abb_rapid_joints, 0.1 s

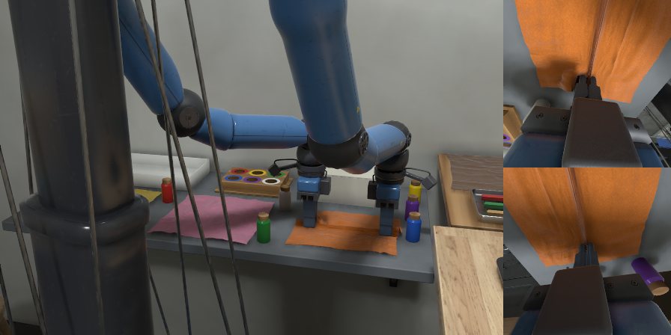R joints -1 20 63 0 -84 -106, 553 -205 816, 0 0 -100, 96 29 0, 3. L joints -31 23 58 0 -82 -42, 501 -33 816, 0 0 -100, -95 -30 0, 6. Torso joints 775. Base. Camera -551 -563 1360, 79 52 -33, 55 -84 -1
T_ROB_R: MoveAbsJ [-1.4,20.4,63.2,-0.2,-83.6,-105.6], vmax, fine, tool0;
T_ROB_R: g_MoveTo 2.9;
T_ROB_L: MoveAbsJ [-30.7,23.5,58.4,-0.2,-81.6,-42.0], vmax, fine, tool0;
T_ROB_L: g_MoveTo 6.1;
Set_torso [775.2];
Set_base [0.0,0.0,0.0];

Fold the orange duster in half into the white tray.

T_ROB_R: MoveAbsJ [-1.2,19.6,66.1,0.0,-85.2,-105.8], vmax, fine, tool0;
T_ROB_R: g_MoveTo 2.4;
T_ROB_L: MoveAbsJ [-31.3,22.8,61.0,-1.3,-83.4,-41.8], vmax, fine, tool0;
T_ROB_L: g_MoveTo 1.1;
Set_base [-0.2,-0.1,0.0];
